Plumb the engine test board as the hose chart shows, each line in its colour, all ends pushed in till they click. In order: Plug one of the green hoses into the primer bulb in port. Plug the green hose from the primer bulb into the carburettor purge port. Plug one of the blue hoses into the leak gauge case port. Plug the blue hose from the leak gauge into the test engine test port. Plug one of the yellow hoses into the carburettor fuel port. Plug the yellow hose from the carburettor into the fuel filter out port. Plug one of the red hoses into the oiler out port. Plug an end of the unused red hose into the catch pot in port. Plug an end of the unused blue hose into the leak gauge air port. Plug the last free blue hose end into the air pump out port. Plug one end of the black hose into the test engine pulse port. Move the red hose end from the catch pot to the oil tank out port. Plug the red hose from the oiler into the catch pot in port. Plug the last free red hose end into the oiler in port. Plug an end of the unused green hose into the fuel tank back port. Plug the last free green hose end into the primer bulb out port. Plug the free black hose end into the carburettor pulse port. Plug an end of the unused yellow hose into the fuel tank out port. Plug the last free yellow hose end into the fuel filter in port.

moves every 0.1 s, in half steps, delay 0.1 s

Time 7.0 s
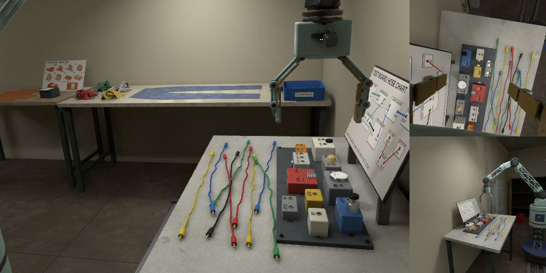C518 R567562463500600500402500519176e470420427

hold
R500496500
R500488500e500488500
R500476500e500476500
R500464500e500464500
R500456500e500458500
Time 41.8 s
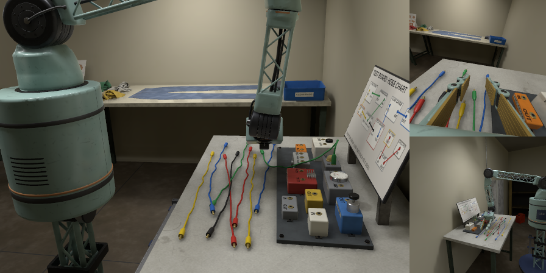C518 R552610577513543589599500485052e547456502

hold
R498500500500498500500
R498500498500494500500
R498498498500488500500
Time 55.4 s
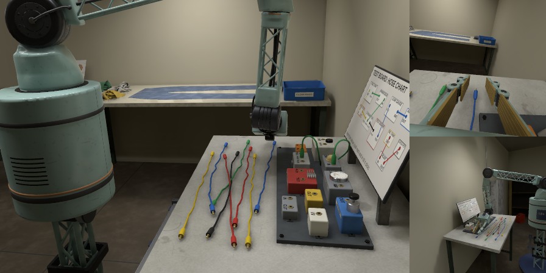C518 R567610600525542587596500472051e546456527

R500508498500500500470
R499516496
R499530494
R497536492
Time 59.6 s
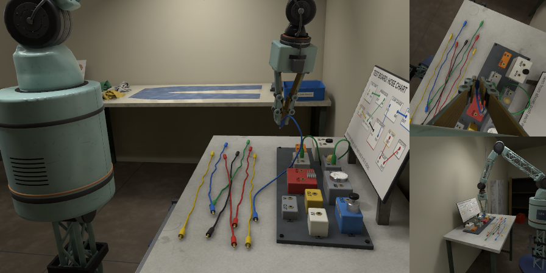C518 R562576529490599510599508515012e514389515

R561502425457488487500
R565504425459488484500
R567504425459486482500
R570506420461486482500
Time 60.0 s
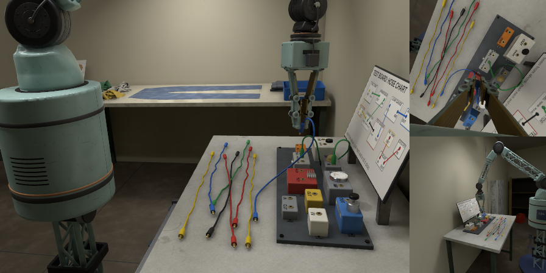C518 R575577513498599485597505522012e516392518

R568514420461486482500
R563530427465486483500
R553546441471488484500
R538558459480492487500
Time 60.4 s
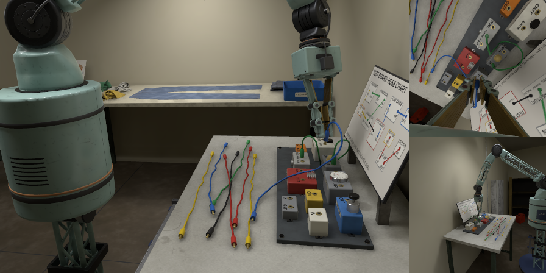C518 R587582498508594466596503530012e522400520

R523560476486494490500
R513554490
R507548495
R504540497
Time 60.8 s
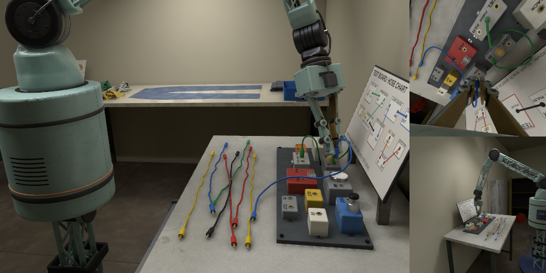C518 R590594495512591460595501532012e528410521

R502532500
R500526500
R500522500
R500520500
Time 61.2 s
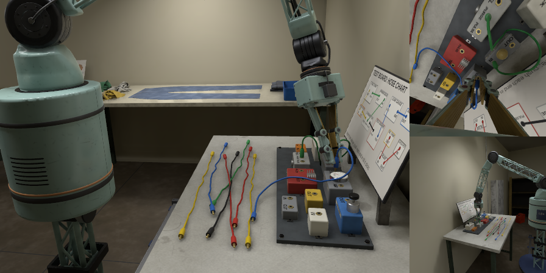C518 R590599494513591460595501532012e531415522

R500516502
hold
R498508500
hold
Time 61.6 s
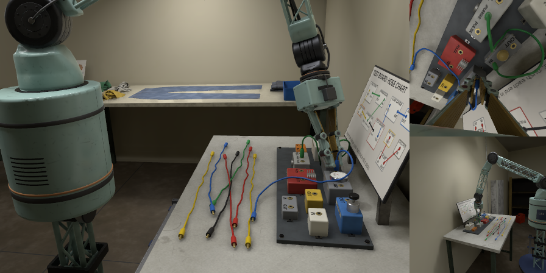C518 R590601495514591460595500532012e531416522

hold
R498514500
R498522500
R498522500
